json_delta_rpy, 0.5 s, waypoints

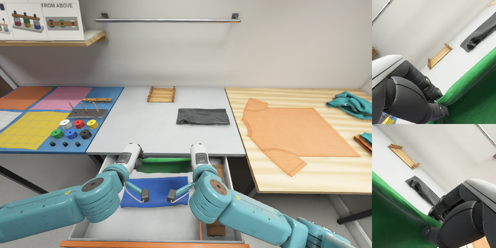R 457 -35 834, 41 0 -91, 91 -1 41, 0, tips 16 42 122, 21 57 124, 4 58 124. L 459 166 834, 41 0 -91, -91 1 -41, 0, tips 15 -37 125, 21 -52 126, 4 -51 126. Base. Head 0 45. Camera 179 0 1292, 71 0 -71, 0 -100 0

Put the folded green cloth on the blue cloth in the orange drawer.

{"right": {"position": {"x": 7.9, "y": 56.1, "z": -45.7}, "rotation": {"roll": 0.1, "pitch": -0.1, "yaw": 0.0}, "thumb": {"thumb_x": 0.3, "thumb_y": 8.5, "thumb_z": -3.3}, "index": {"index_x": -0.2, "index_y": -6.8, "index_z": -2.5}, "middle": {"middle_x": 0.1, "middle_y": -2.6, "middle_z": -1.1}}, "left": {"position": {"x": 7.6, "y": 56.7, "z": -45.9}, "thumb": {"thumb_x": 1.2, "thumb_y": -20.7, "thumb_z": -7.9}, "index": {"index_x": -1.5, "index_y": 12.5, "index_z": -5.1}, "middle": {"middle_x": 0.7, "middle_y": 6.5, "middle_z": -3.4}}, "base": {"forward": 0.0, "left": 0.1, "turn_left": 0.0}, "head": {"pan": 0.1, "tilt": 0.0}}
